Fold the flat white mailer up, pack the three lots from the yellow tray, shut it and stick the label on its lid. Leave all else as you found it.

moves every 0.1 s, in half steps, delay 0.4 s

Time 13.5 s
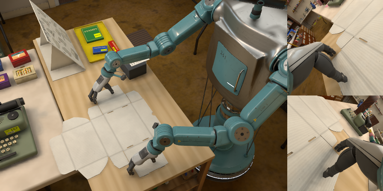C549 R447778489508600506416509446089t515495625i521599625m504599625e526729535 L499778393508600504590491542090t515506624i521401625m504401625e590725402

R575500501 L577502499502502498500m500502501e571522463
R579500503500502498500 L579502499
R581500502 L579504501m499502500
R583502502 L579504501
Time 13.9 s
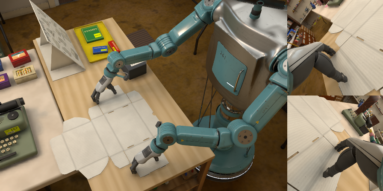C549 R452778489508599506416510447090t515495625i521600625m504599625e529733537 L504778394508600504591491542091t515506624i521400625m504399625e595728400

R583502502 L579504501i500501500
R583502500 L579502501
R583504500502502498500 L579502501502502498500
R581504502 L575504501i500501501
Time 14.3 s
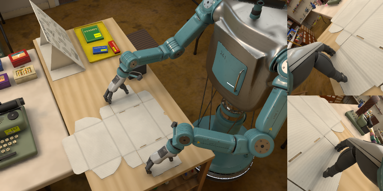C549 R468778489508600506416510447090t515495625i521599625m504600625e540742543 L520778394508600504591491541091t515506624i521400625m504400626e610733393

R574502505 L565504503
R558502508m501498500 L551502507i500502501
R533504505 L531502506
Rm501498501 Lm501501500
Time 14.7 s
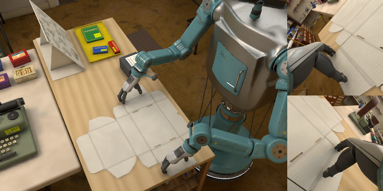C549 R486778489508600506415509448090t515495625i521599625m504601625e552749548 L536778394508600504591491540090t515506624i521400625m504401625e626734388

Rm500497501 Lm501500500
hold
Li500501500 B499500500
B490500500
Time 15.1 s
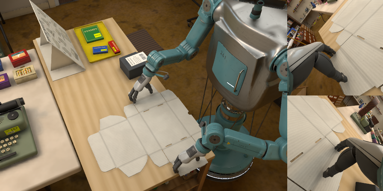C549 R498778490508600506415510448090t515495625i521599625m504600625e560752551 L547778395508600504591491540090t515506624i521401626m504401625e636733386

B475500500
Lm500501500 B461500500
Rm500496500 B454500500
Li500502500 B456500500
L500504500m499500500 B467500500
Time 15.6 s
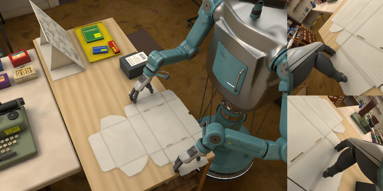C549 R499778490508600506415510448090t515495625i521599625m504601625e561752552 L547778395508600504591491540091t515506624i521400625m504400625e638733387

B484500500
hold
Rm500499500
Ri500501500 Li499500500m501499500
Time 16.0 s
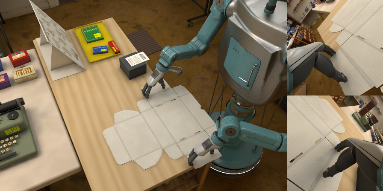C549 R516778499508600506415510448089t515495625i521599625m504599625e578752561 L565778404509600504591491540090t515506624i521401626m504401625e654733395

R500502500m500503501 Li500499500m501497500
hold
Ri500502500m500504501 Lm500496500
hold
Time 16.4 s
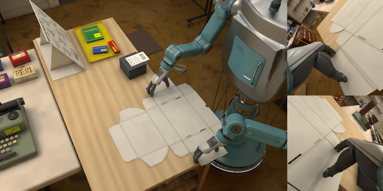C549 R520778501508599506415510448087t515495625i521598626m504595625e581752562 L568778406509600504591490540088t515506624i521402625m504403625e658733397

Rm500505500 Lm500496501
hold
Rm500503500
R500496498500498502500t500503500i500498500m500497500 L498496498502498500500t500495500i500504500m500503500
R501480496501492506500t500508500i500492500m500491500 L492478497508496499500t500490500i500510500m500509500
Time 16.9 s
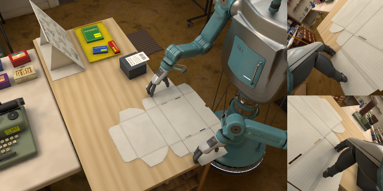C549 R520778501508599506415510448089t515495625i521600626m504597626e581752562 L568778406509600504591490540089t515506624i521401625m504402625e658733397

R505468491501486510500t500509500i500490500m500489500 L483464496514492498500t500487500i500512500m500511500
R510476488502478514500t500503500i500499500m500500499 L477472495522486497500t500494500i500510500m500511500
R516490488503472518500t500498500i500502500m500500499 L473488496528482496500t500493500i500504500m500502499
R520500487503468520500t500500499i500501500m500500499 L473494496530480498500t500499500m500501500
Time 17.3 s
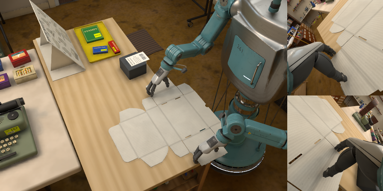C549 R520777501507600506416509447087t515497625i521598626m504599626e581752562 L568777406509599505591490541085t515503624i521404625m504403626e658733397

R522502487503468522500t500514500i500490500m500493500 L473496498532480497500t500495500i500503500m500502500
R522502487503468522500t501528499i500482500m500490500 L473496496530480498500t501484499i500511499m500507499
R524502484503468520500t500499500i500501500m500498501 L473498496530480496500t500499500i500501500m500502500
R528502482501470520500t500493499i500502499m500498500 L475498498530480496500i500497500
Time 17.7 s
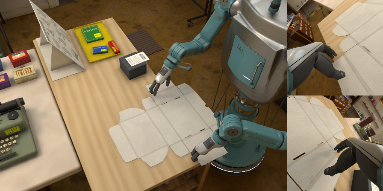C549 R522773499494600508426501433078t515501625i521594626m504594625e581751565 L563772406510597523586480547063t515492624i521415625m504413625e652732397

R532504481501470520500t499486499i500507499m500503500 L475498498530480498500
R535504479503468522500 L475498498530480498500
R537504476503468522500t500496500 L473498496530480498500
R539506474503468520500i500501500 L473498496530480496500
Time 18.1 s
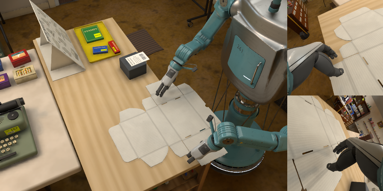C549 R526773495477597507444493417057t516514625i521585626m504587625e582751572 L557771406507588546577466553052t516485624i521420625m504417625e646733399

R543504474503468520500 L473498498530480496500
R542504472501470520500 L476500500530478498500
R542506472501470520500 L476500500530478498500
R543506474503468520500 L476498500530480496500
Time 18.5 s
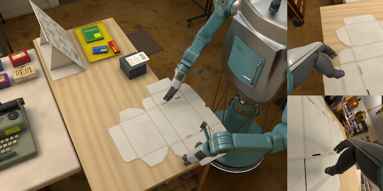C549 R534774490460592502467487407069t515505624i521589625m504589625e584750577 L551770406501575566568451555059t515490624i521416625m504415625e640733401

R541506474503468520500 L478498499530480496500
R541506474503468520500 L478500499530480498500
R541506474503468522500 L478502499530480498500
R541506474501470522500 L476500500530480496500
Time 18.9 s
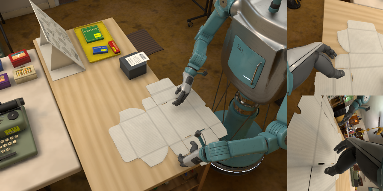C549 R542774484447585493491486401070t515504624i521589625m504589625e585750579 L546769407492558581558437552059t515490624i521416625m504415625e634733403

R540508472501470520500 L476498500530480496500
R542510472503468520500 L478500501530480498500
R537512474503472520500 L482500501526482498500
R520518487498484514500 L490500501514490498500
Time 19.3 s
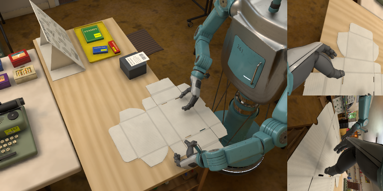C549 R551775477437576481517489402070t515504624i521589625m504589625e584749580 L540768407481539590549424543059t515490624i521416625m504415625e629732405

R508520497494494513500 L496500501504496499500
R504520501489500520500
R505518503486500526500
R505520503484500529500t501501500
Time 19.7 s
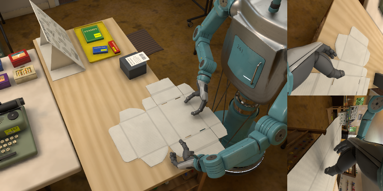C549 R558777471432566469537495407070t515504624i521589625m504589625e582749580 L535767407469521593542415533059t515490624i521416625m504415625e625731407

R505518503486500526500
Rt502501500
R500506502499500504500i501500500
hold
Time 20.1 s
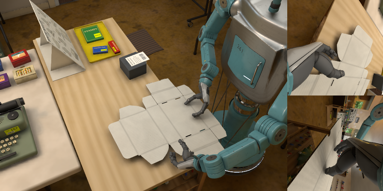C549 R559780471423552463540493408070t514504624i521589625m504589625e590750582 L535767408468520593542415533059t515490624i521416625m504415625e624731408

hold
Rt502500500
Rt502500501
Rt503500501 L497502505
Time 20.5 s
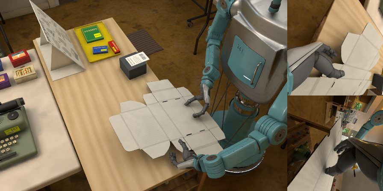C549 R559782471418542460541493409070t514504624i521589625m504589625e600751582 L535767408468520593542415533059t515490624i521416625m504415625e624731408

L487504522
R500500500 L477506538
L474506544
L474502544
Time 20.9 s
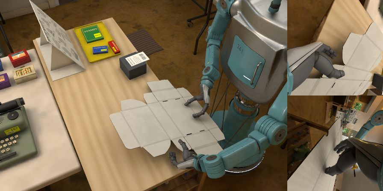C549 R559782471418542460540493409070t515505624i521590625m504589625e601751582 L535767408468521593542415533059t515490624i521416625m504415625e624731408

L476500542
Rt503499499 L479500535
L489500522
hold
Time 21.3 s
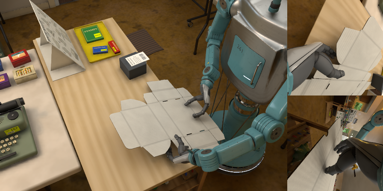C549 R559782472418542461540493409069t515505625i521590625m504589625e601751582 L531769416469520593542415533059t515490624i521416625m504415625e622733411

hold
hold
R498490500
R498478500t502499501i500499501
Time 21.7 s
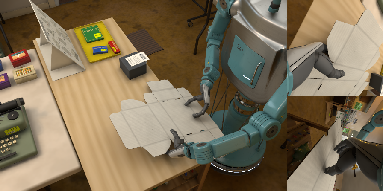C549 R559782472418542461540493409070t515504624i521589625m504589625e600751582 L527769422468521593542415533059t515490624i521416625m504415625e621734414

R497470496
R490468489502502498500t499500500i499500500
R470474474504502489500t498501500i500500499
R452484459508500483500
R442492452511500480500
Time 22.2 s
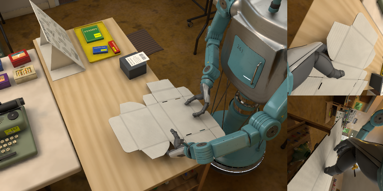C549 R559780472418542461540493409070t517504624i521589626m504589625e599751583 L527769422468520593541415533059t515490624i521416625m504415625e621734414

R449498455510500482500
R470512472506500489500
R488524490
R498528498 Li500499500
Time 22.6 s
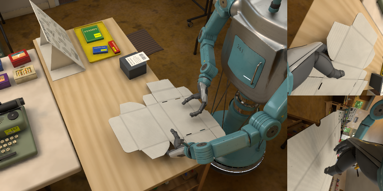C549 R553775467421549463539493408070t516504624i521589625m504589625e587750578 L527769422468520593541415533059t515490624i521416625m504415625e621734414

R500526502
R500522502i501501501
hold
R498514502t504501500i502502501 Li500502500
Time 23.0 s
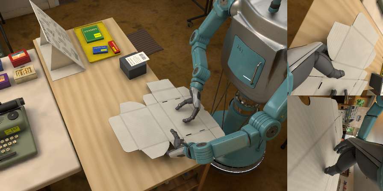C549 R546777460426557466538494408070t515504625i521589625m504589625e577749570 L527769422468520593541415533059t515490624i521416625m504415625e621734414

Rt505501500i503503500
Rt506501500 L500496500
Ri504503500 L507482505495504507500
Rt507501500 L518468512490510514500i501503501
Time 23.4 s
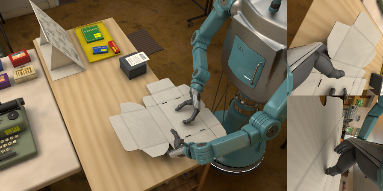C549 R546779460425557465538493408070t512504624i519588625m504589625e579750570 L528769422468520593541415533061t515490624i521414625m504415625e621734414

Ri504504500 L529468516488518518500
Rt508502501i505504500 L535478517489526520500
Rt509502501 L535488517489530520500i500505500m500501500
Ri506505500 L535494517487528522500m500502500
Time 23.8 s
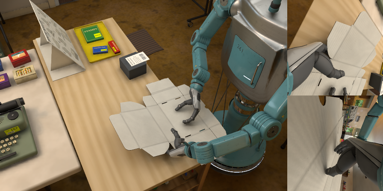C549 R546779460426557464539493408070t512504624i519588625m504589625e578750570 L528767422469521593543416533061t515490624i521414625m504415625e622735414

Rt509502501i506505500 L533498517485524524500i499506500m499503500
L533502517484520527500m499504500
L531504516484512531500i499505500m499505499
Rt508501500 L529508516487506532500
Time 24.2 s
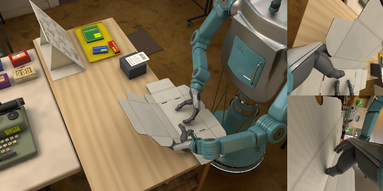C549 R546778460426556464539493408070t513504624i519588625m504589625e578750570 L534762425478525594558425533062t515490624i522413626m504413626e628737413

L529508516487504532500m500504499
L530510514487502532500i499503499
Ri503505499 L530514514487502532500
L531516516487502532500m500503500
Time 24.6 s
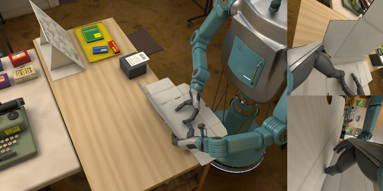C549 R546779460425556465539493408069t515505625i522589626m504589625e578750570 L542761428486534593578445531060t515490624i522416626m504414625e636742414

L531516516485500533500i499502500
Ri502504500 L531518516485500533500i499501500
L528522514487502532500
Ri502504500 L528528514487502532500
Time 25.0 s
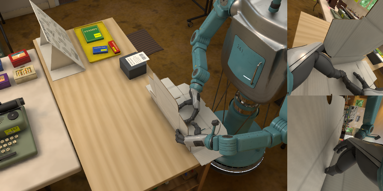C549 R546779460425556465539493408069t515505624i522589625m504589625e578750570 L547763431478539589589470535059t515491624i521417625m504416625e648747418

L526532514489500532500i500500501
L524534513488500528500m499504501
Rt508500500 L518538510491500522500
Ri502503500 L513542508492500517500i501499500
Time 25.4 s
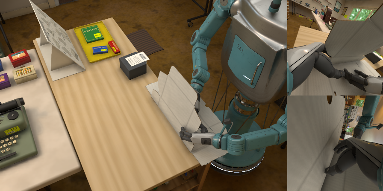C549 R546779460425556465538494408070t515505624i522590625m504589625e578750570 L553765433468542585593498536059t515491624i520417625m504415625e658751425

L511544506494500517500e502504516
L509544507494500515500m499504499e503500504
Ri501503500 L507532503
hold
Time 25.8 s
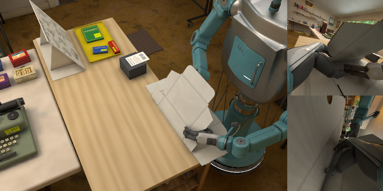C549 R546779460425556465538494408070t515505624i522590625m504589625e578750570 L557770435459541581591522536059t515491624i520417626m504415626e664753433

Lm497508500
L502518502m497509500
Ri502502500 Lm497510499
Ri502501500 Lm496511499
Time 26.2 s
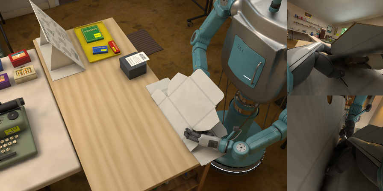C549 R546779460425556465539494408070t515505624i521590625m504589625e578749570 L558775436453539579587534535062t515491624i521416626m506412625e664753435

Li499500499m496512499
Lm496512499
Lm496513499
hold
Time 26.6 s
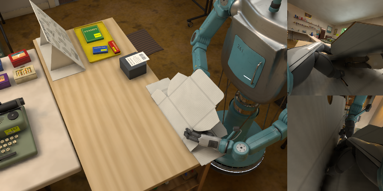C549 R546779460425556465539494408070t515505624i521591625m504589625e578750570 L558776436453539579587535535062t515490624i521416626m506412625e664753436

Ri502500500 Li501500501m497514499
Lm497514499
Rt509500501i502500501 Lm497515499
hold
hold
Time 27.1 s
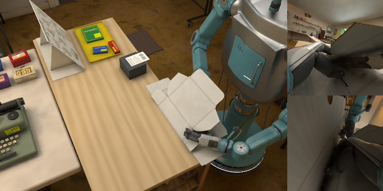C549 R546779460425556465539494408070t515504624i521590625m504589625e578750570 L558775436453539579587535534061t515490624i520416625m504413625e664753436

Rt506500500i501501500 Lm498515498
Rt502508500i500496500m500497500 Lm498516498
Rt502518500i500490500m500494500
Rt502525498i500484499m500492499 Lm498516497
